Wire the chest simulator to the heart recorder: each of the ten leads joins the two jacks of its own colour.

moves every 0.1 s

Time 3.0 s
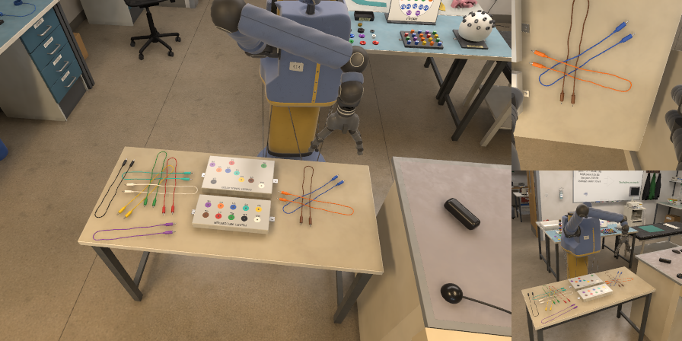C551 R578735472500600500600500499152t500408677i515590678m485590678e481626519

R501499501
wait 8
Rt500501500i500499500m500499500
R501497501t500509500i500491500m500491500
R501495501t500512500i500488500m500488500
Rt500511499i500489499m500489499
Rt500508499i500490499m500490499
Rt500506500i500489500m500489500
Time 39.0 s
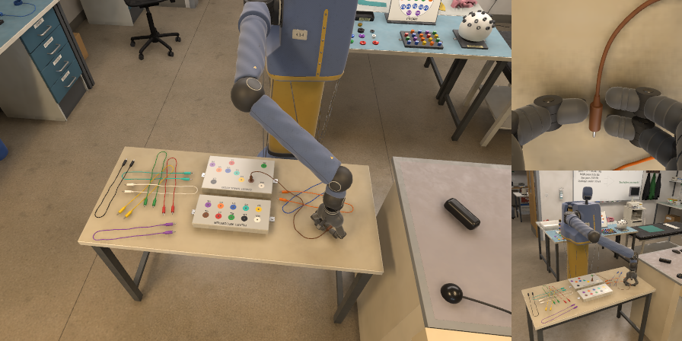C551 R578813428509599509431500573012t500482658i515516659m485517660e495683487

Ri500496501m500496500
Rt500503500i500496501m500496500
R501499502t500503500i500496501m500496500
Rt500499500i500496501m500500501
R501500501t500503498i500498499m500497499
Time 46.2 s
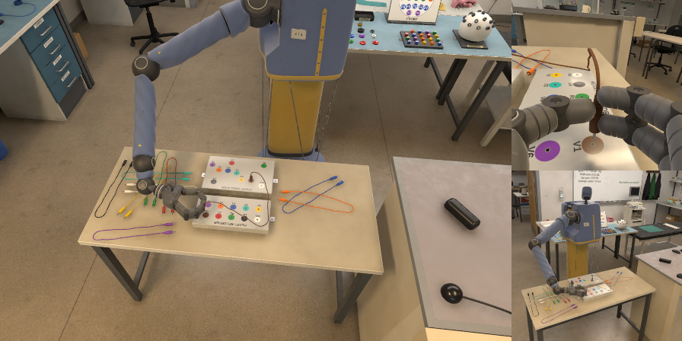C551 R449791440594514469469499405001t500487659i515510661m485512661e382712572

hold
hold
R500498501
R500497501
hold
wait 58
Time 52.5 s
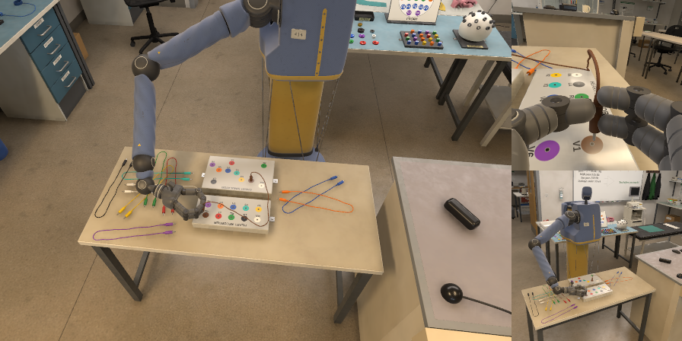C551 R448790440594514469469499405001t500487659i515510661m485512661e382712572

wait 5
R503504500
R506509500e506507493
R507509500501500500500e506507493
R504504499e505507494
R503501500e504506496
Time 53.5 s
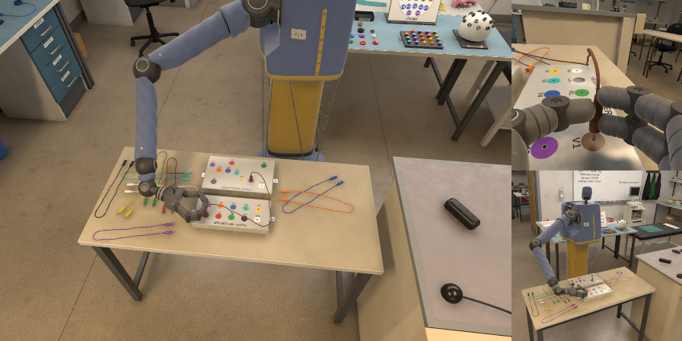C551 R450794439594514469469500405001t500487659i515510661m485512661e383714570

Re503504497
hold
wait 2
R502499501
R503499501
R503500501
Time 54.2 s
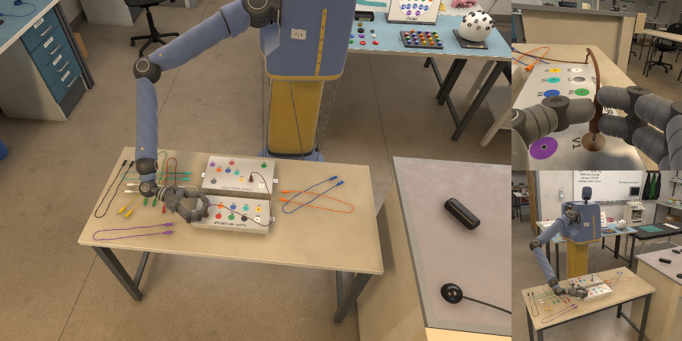C551 R451795439594514469469500405001t500487659i515510661m485512661e383714570

R503501500
R502502500
R501503501
hold
hold
